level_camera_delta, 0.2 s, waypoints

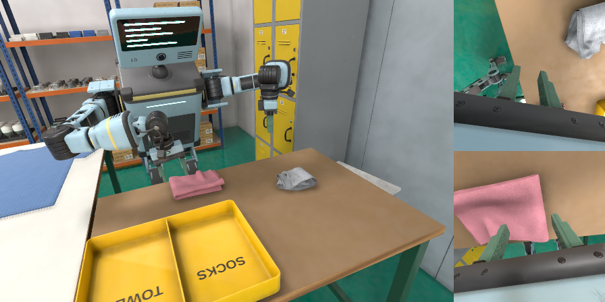R -220 464 790, 13 99 5, -93 14 -34, 70. L 151 362 954, 1 100 0, -8 0 -100, 30. Base. Camera 1333, -3 43 90, 100 6 0

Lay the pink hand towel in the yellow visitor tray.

R501529503 L500500500 B500500500
